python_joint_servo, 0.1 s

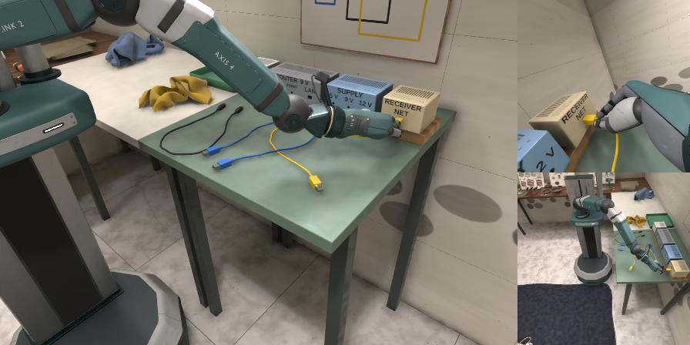R joints -47 71 66 -30 70, 596 626 54, 7 90 -44, 100 -4 9, 0, tips 15 39 125, 16 56 126, 7 43 73. Torso joints 615. Base. Camera 867 -57 417, -59 58 -56, 73 68 -7
arm.servo_j([-0.815, 1.242, 1.152, -0.524, 1.215])
arm.gripper.move(0.000)
arm.move_thumb(0.015, 0.039, 0.125)
arm.move_index(0.016, 0.056, 0.126)
arm.move_middle(0.007, 0.043, 0.073)
torso.move(0.615)
base.move(0.000, 0.000, 0.000)

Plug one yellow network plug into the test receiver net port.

arm.servo_j([-0.818, 1.245, 1.146, -0.520, 1.216])
arm.move_thumb(0.015, 0.048, 0.122)
arm.move_index(0.017, 0.046, 0.123)
arm.move_middle(0.007, 0.043, 0.069)
